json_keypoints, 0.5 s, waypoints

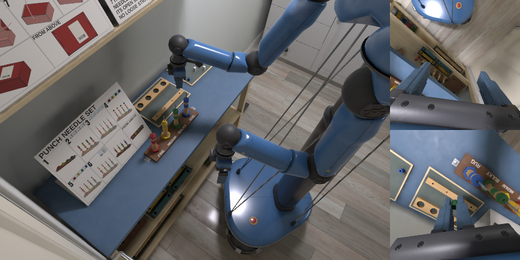R 522 -255 176, 0 0 -100, -18 98 -1, 12. L 353 161 183, 0 0 -100, 0 100 0, 94. Base. Camera 472 628 1143, -2 -55 -84, -100 -1 3
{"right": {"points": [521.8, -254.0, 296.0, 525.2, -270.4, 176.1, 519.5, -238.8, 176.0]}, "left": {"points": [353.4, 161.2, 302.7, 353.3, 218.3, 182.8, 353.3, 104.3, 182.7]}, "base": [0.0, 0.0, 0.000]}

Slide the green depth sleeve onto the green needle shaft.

{"right": {"points": [531.1, -138.5, 322.1, 533.2, -148.7, 202.2, 529.5, -129.0, 202.1]}, "left": {"points": [353.2, 161.1, 302.8, 353.2, 218.2, 182.9, 353.2, 104.2, 182.8]}, "base": [-0.1, -0.1, 0.000]}
